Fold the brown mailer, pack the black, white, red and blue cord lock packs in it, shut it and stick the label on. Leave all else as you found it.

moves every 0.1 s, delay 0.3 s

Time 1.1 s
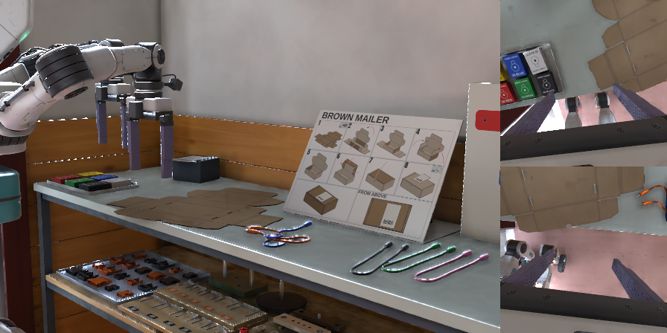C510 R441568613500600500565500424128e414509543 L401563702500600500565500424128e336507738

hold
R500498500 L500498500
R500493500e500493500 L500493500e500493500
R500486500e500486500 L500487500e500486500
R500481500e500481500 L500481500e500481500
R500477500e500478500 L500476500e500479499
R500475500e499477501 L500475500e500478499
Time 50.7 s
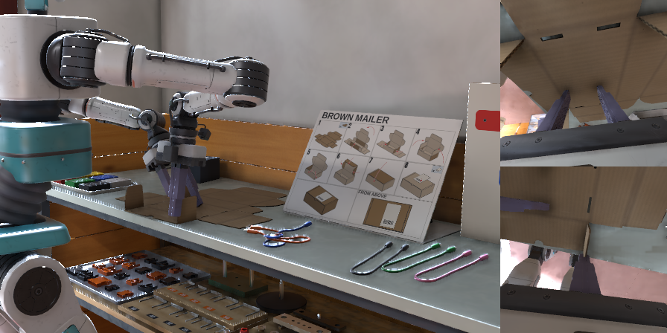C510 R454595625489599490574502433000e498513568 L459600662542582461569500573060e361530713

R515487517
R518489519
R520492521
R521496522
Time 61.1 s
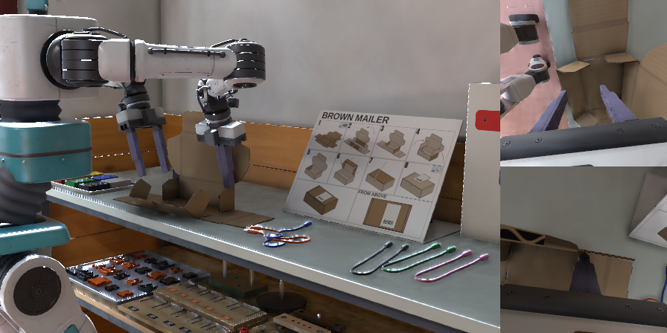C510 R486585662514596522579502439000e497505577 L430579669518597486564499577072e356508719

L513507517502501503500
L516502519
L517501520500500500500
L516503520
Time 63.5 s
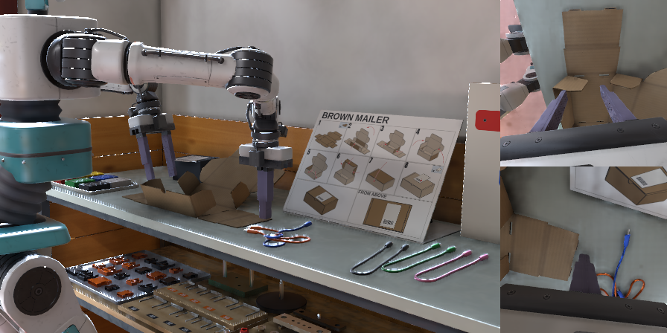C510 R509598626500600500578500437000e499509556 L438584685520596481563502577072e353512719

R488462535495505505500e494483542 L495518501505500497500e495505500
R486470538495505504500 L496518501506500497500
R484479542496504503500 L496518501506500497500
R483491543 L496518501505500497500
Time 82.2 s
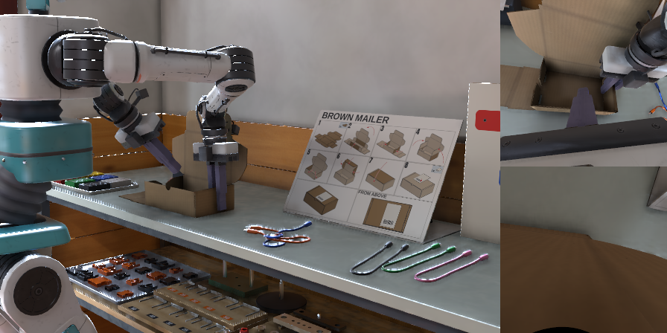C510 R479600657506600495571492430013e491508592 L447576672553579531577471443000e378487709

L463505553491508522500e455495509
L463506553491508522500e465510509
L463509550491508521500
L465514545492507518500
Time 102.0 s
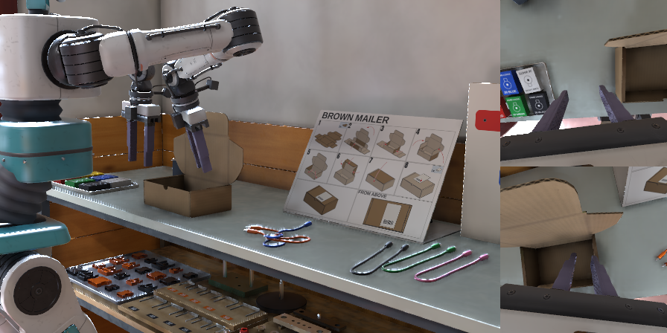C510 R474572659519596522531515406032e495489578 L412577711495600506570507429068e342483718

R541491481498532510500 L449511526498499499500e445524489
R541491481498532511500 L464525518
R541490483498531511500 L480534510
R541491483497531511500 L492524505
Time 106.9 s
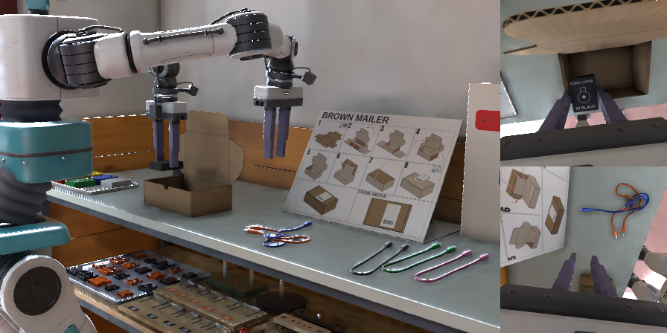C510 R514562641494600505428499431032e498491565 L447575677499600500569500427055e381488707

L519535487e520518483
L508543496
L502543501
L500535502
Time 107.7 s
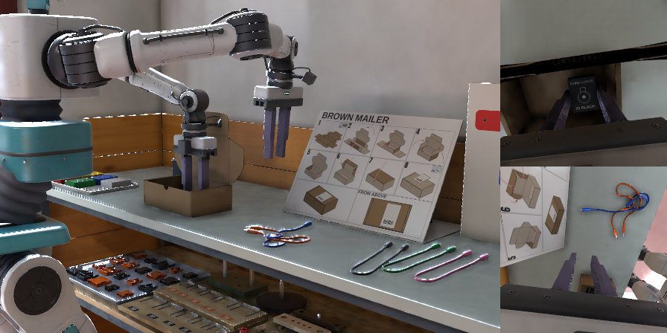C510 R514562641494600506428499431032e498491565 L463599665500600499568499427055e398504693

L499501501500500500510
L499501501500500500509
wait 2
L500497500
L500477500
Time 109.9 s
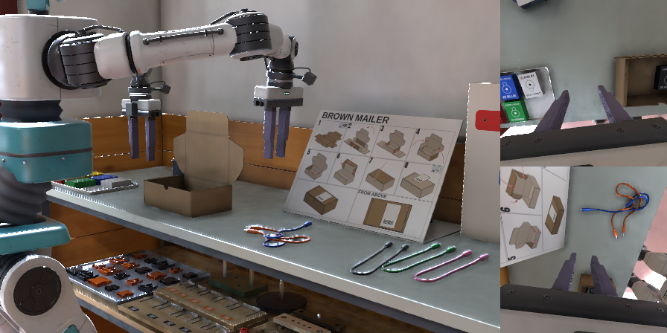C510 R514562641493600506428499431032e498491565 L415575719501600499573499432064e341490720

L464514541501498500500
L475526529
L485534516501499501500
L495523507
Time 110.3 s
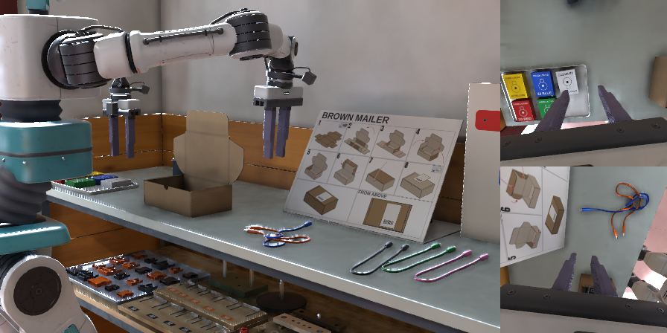C510 R514562641494600506428499431032e498491565 L397578739501600499576499434064e326493719

L500507502
L500500500500500500500
hold
hold
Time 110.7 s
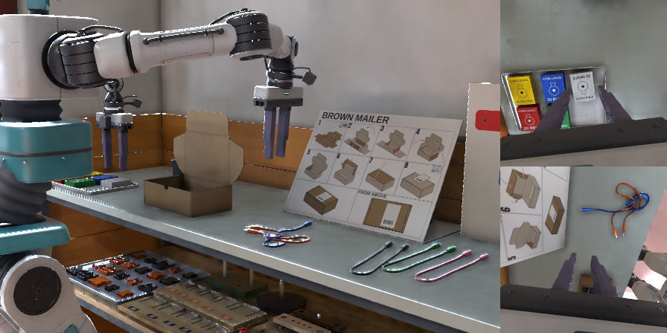C510 R514562641494600506428499431032e498491565 L393588744500600500576500435064e326497720

L501512500
L501524501501500500500
L500527501
L500522500
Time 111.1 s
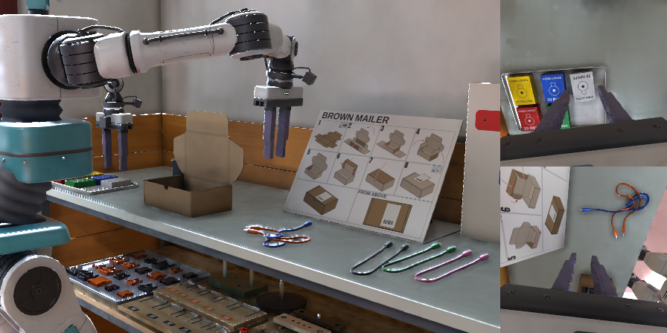C510 R514562641494600506428499431032e498491565 L393588744500600500576499435064e326497720

L500513500
hold
hold
hold
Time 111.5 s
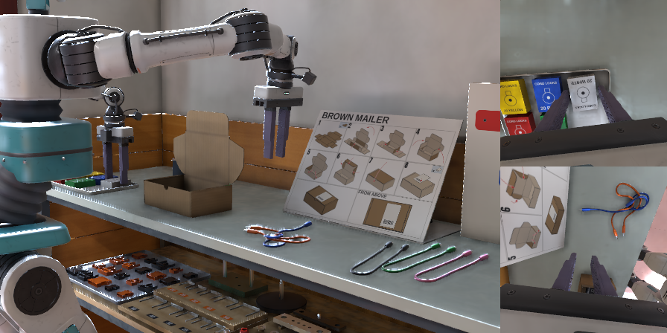C510 R514562641494600506428499431032e498491565 L393599744500600500576500435064e328501720

hold
L500500500500500500496
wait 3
L500500500500500500496
hold
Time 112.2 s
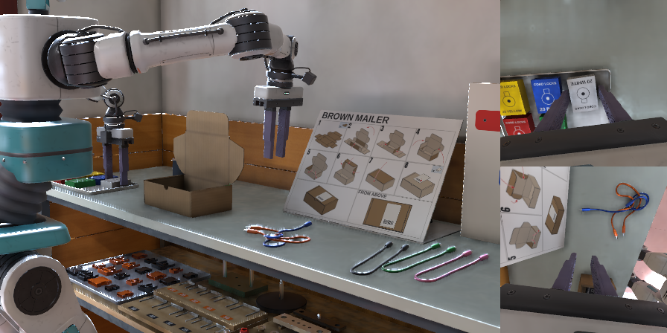C510 R514562641494600506428499431032e498491565 L393599744500600500576500435060e328501720

L500500500500500500496
hold
L501496500
L501477499500500500506
L502457498e493481498
L507449492
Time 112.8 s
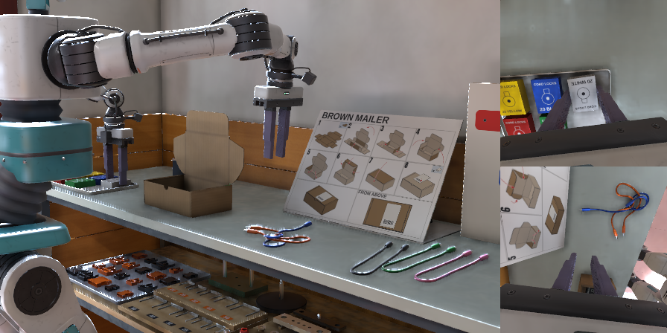C510 R514562641494600506428499431032e498491565 L393599744500600500576500435055e328501720

L514453482499501501500
L526468469499502501500
L537483459500503500500
L542493453500503500500
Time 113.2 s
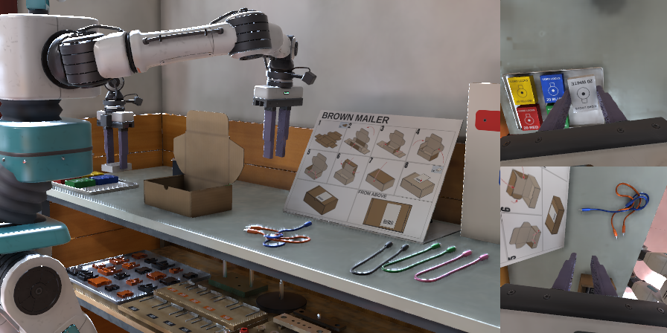C510 R514562641494600506428499431032e498491565 L395583742501600501576500435055e326495720

L542499451499502500500e542491499
L543501451499503500500
L543501451500503499500
L543501451500503499500
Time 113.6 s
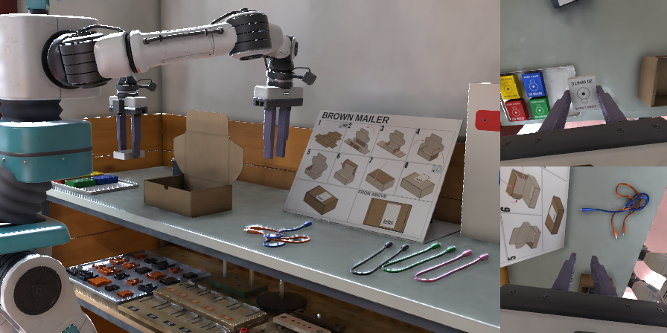C510 R514562641494600505428499431032e498491565 L412574723500600500573501432055e341489720

L543501452499503499500
L543501451499503500500e549499483
L540504454500503500500e549500479
L531518464500502499500e537509483
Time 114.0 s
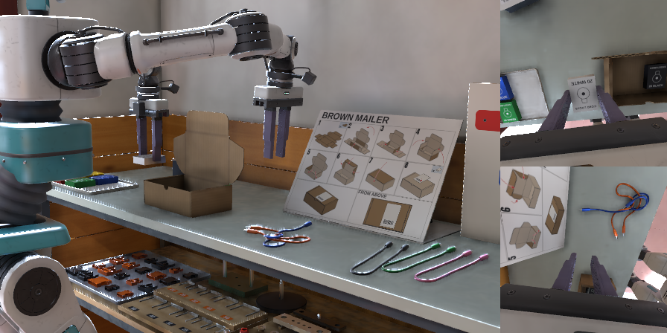C510 R514562641494600505428499431032e498491565 L431574701500600501570501429055e363488716

L520534477e526518488
L510543491
L503544498
L500537500
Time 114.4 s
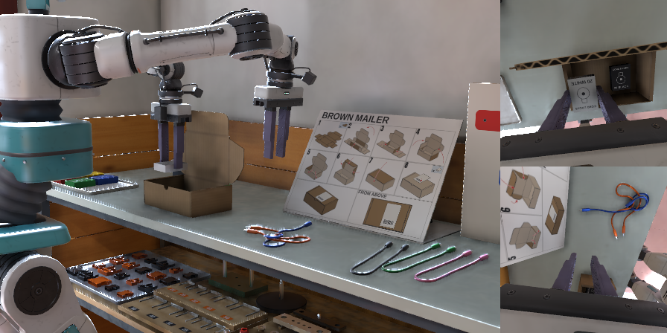C510 R514562640494600506428499431032e498491565 L446580683499600500568501426055e381492708

L499527501
L500514501
hold
hold
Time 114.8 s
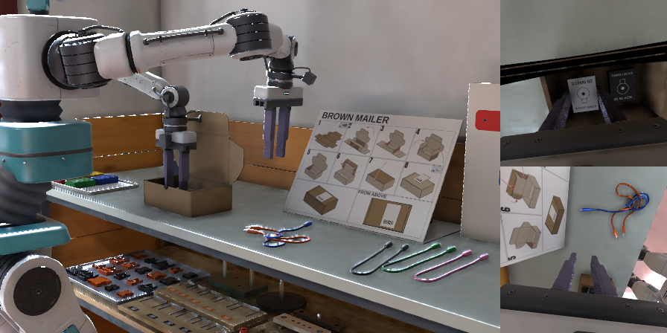C510 R514562641494600506428499431032e498491565 L448598681500600500568500426055e384502707

hold
L500501500500501500510
L500501500500501500509
hold
hold
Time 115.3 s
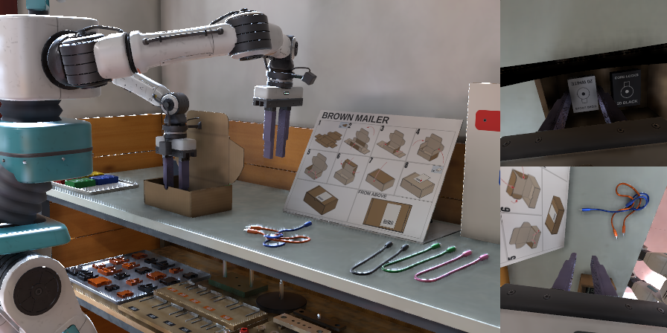C510 R514562641494600506428499431032e498491565 L448600681500600500567500426055e384502707

hold
hold
L499487501
L499465501
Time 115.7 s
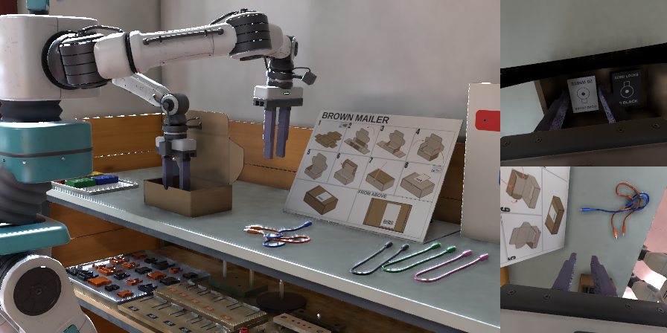C510 R514562641494600506428499431032e498491565 L448600681500600500567500426064e384502707

L498450501500498500500
L495447504500494500500
L486457511500486500500
L473475520500474501500e471480512
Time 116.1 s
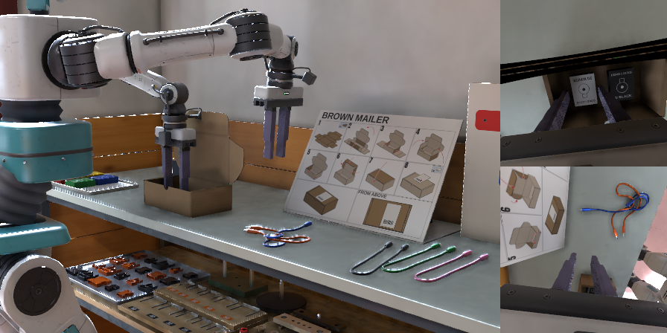C510 R514562641493600506428499431032e498491565 L447587682500600500568500427064e381495708

L465490526500466501500e464484514
L463496527500464500500
L463497527499464500500
L464497527499464501500
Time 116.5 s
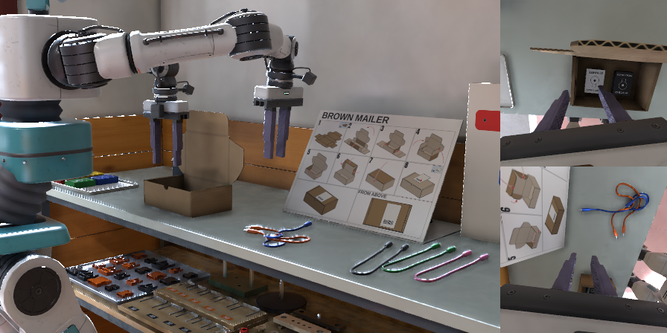C510 R514562641493600506428499431032e498491565 L439574688500600500586500449064e373487711

L464497528500465501500
L463498528500465501500
L463499528500464501500
L463499528500464501500e460500501
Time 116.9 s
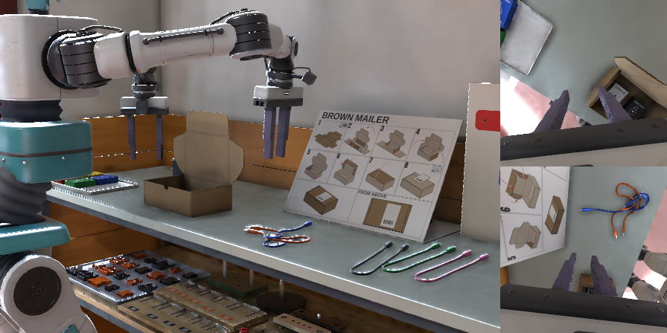C510 R514562641493600506428499431032e498491565 L421572702500600500600500509064e350484718

L463499529500465500500e460499498
L462500529500465500500e461504497
L462501529500464501500
L462502530500464501500
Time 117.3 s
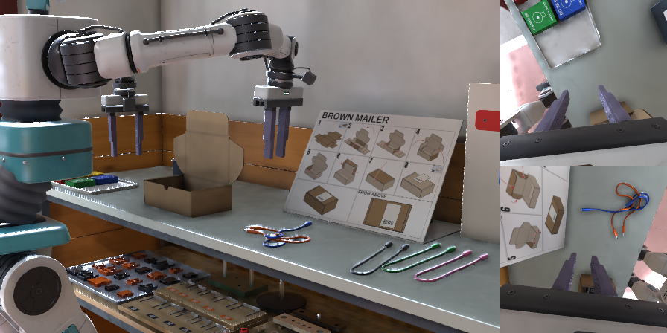C510 R514562641493600506428499431032e498491565 L404572715501600500580500560064e331485719

L462502531500465501500e464517493
L462502531501465501500
L461503531501464501500
L461503531500464501500
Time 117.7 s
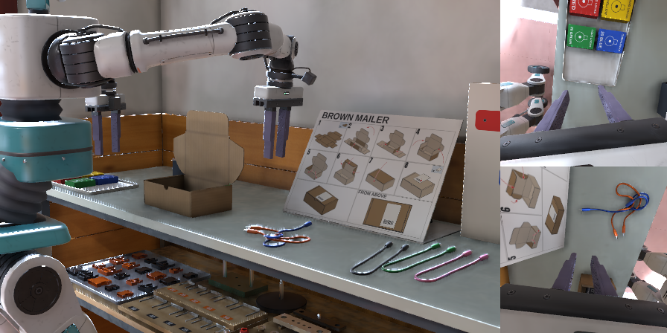C510 R514562641493600506428499431032e498491565 L387572728500600499536500593064e314490716

L461503531500465500500
L461503532501465500500
L461506531501465501500
L462512530500465501500
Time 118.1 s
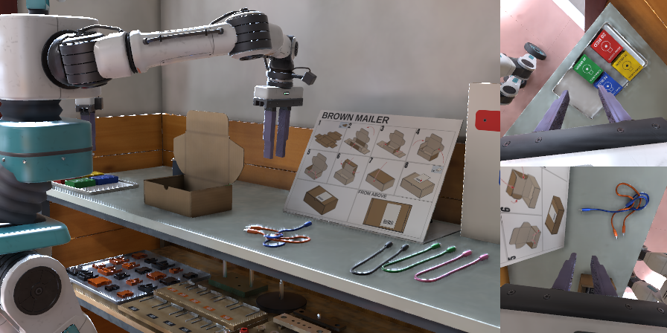C510 R514562641493600506428499431032e498491565 L370574742500600499481501598064e302496711

L468522526500471500500
L479534517500481500500
L489531509501491501500
L497515504501497501500
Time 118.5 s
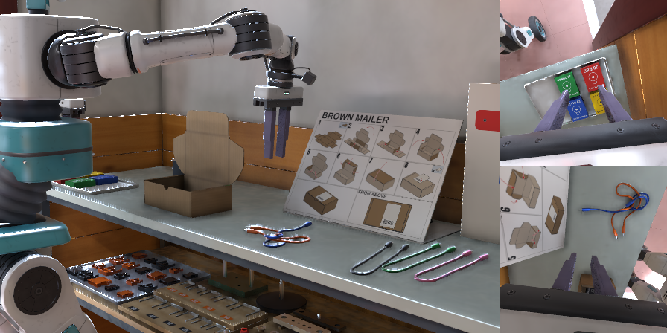C510 R514562641494600506428499431032e498491565 L353580755501600499435501576064e296500708

hold
hold
hold
hold
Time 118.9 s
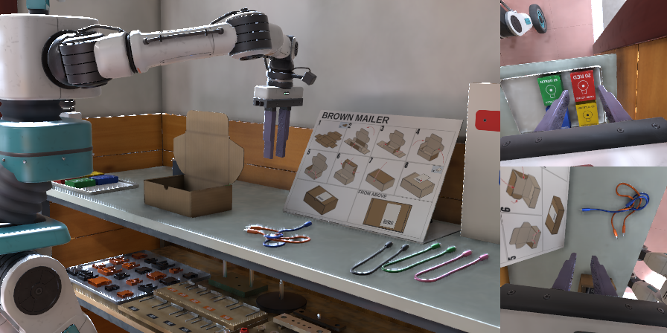C510 R514562641494600506428499431032e498491565 L351588757500600499428500570064e297501709

L499512498
L498524497501501500500
L498526499
L500522500
L500513500
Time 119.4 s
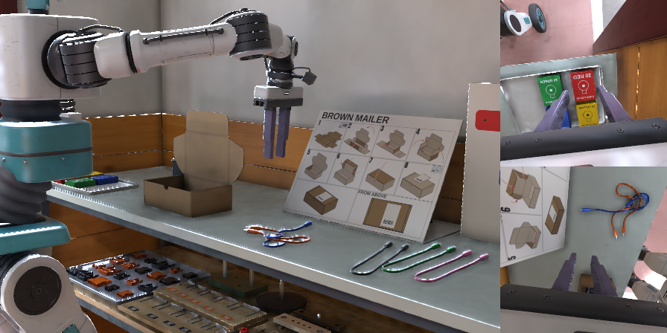C510 R514562641494600506428499431032e498491565 L350591757500600500429500570064e297502709

hold
L500499500500500499500
hold
L500500500
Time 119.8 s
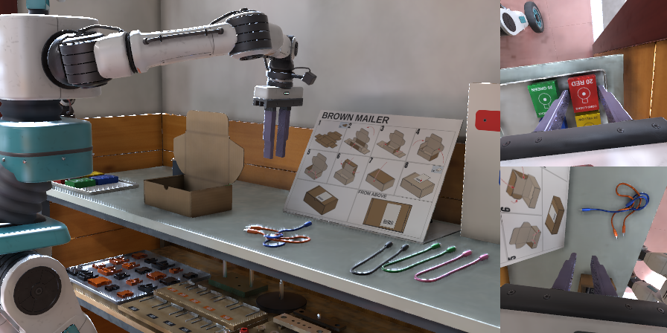C510 R514562641494600506428499431032e498491565 L350599757500600500429499571064e299502710

L500500500500500500496
hold
hold
hold
L500500500500500500496
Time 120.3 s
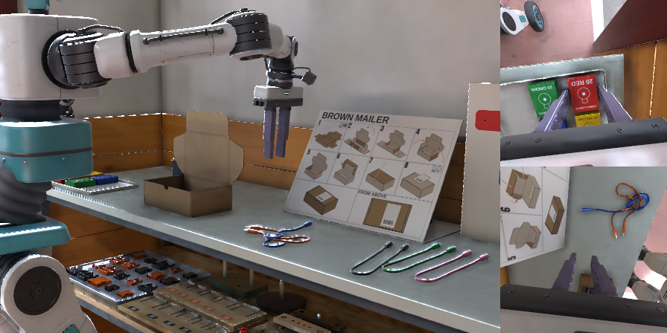C510 R514562641494600506428499431032e498491565 L350599756500600500429500571064e298502710

hold
L500500500500500500496
hold
L500496500
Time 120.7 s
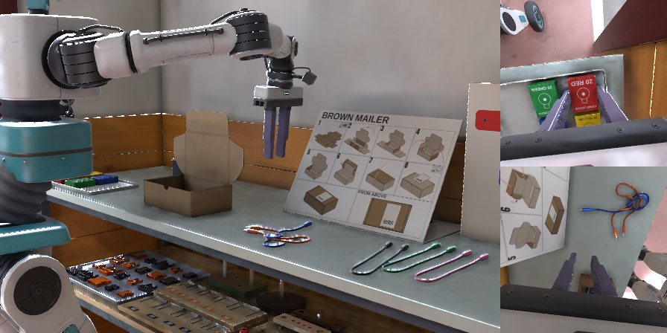C510 R514562641494600506428499431032e498491565 L350599756500600500429500571055e298502710

L501477500500500500506
L503456499500502500500
L509448492500508500500
L518451485500516501500
L528466477499526501500
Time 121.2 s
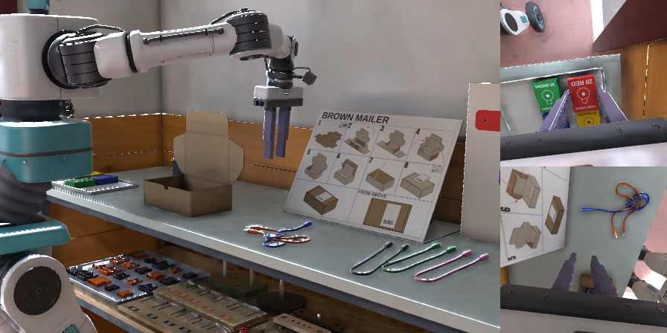C510 R514562641494600505428499431032e498491565 L350592757501600501430500571055e297502709

L537481471499533501500
L540492469499536500500
L540497468499536500500
L540499468499536499500
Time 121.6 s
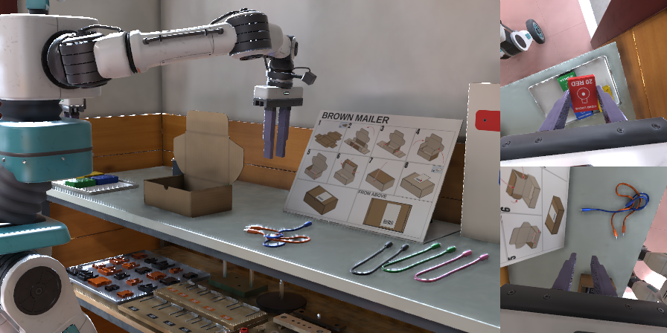C510 R514562641494600505428499431032e498491565 L362573747500600501461499592055e297499709

L540498468500536499500
L540498468500535500500e528488511
L540499468499535500500
L541498467499535500500
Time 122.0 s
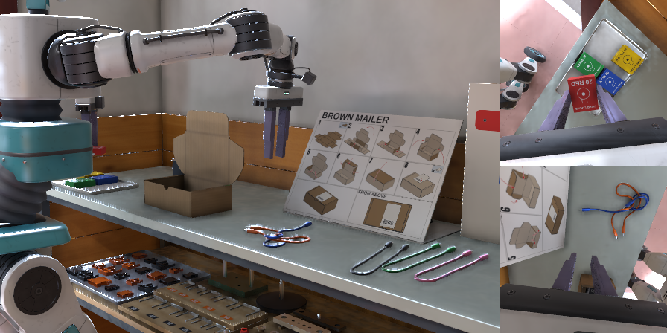C510 R514562641494600505428499431032e498491565 L380572733500600500516500599055e307497714

L542499466500536499500
L543500466500536499500
L544501465499535500500
L545501463499535500500e552493501
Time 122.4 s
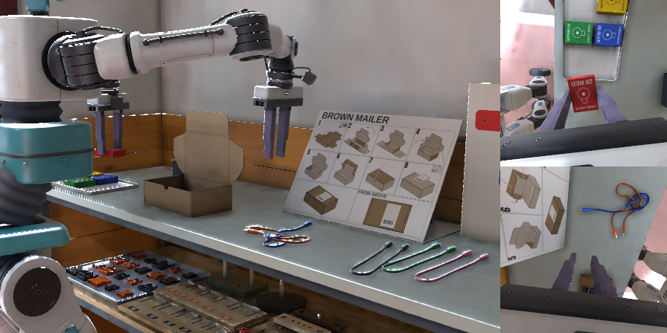C510 R514562641494600506428499431032e498491565 L398571718500600500566500575055e324492719

L546501463500536499500
L547502462500536499500
L548503461499535499500
L548502460499535499500
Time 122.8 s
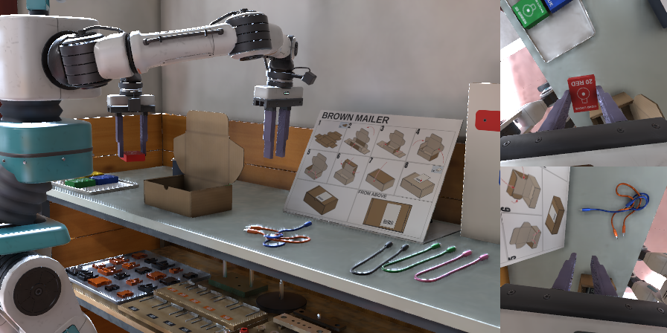C510 R514562641494600505428499431032e498491565 L418572702499600500596501529055e347490720

L548502460500536499500e554501479
L549503460500536499500
L549504460500535499500
L545509462500534499500
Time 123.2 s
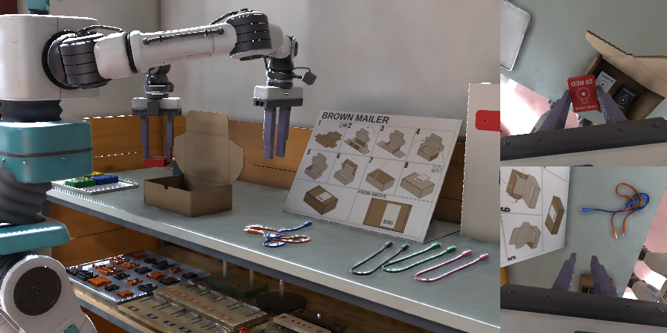C510 R514562641494600505428499431032e498491565 L440573684499600499597501474055e372491713

L540517467500530499500
L525531480500518499500
L510542493500507499500
L502539500
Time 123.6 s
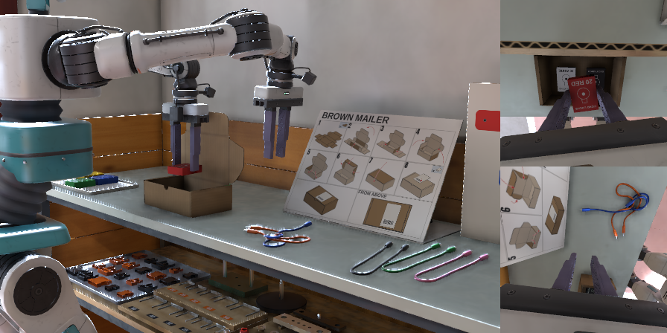C510 R514562641494600505428499431032e498491565 L460578667499600499571500430055e393497698

L500528502
L499515501
hold
hold
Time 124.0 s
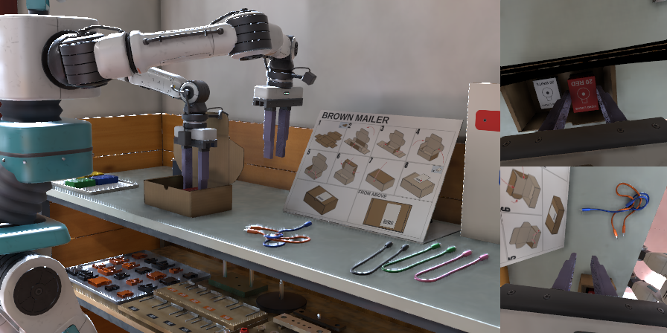C510 R514562641494600506428499431032e498491565 L462593665499600499567500426055e397506695

L500501500500500500510
L500501500500500500509
hold
hold
L500488501
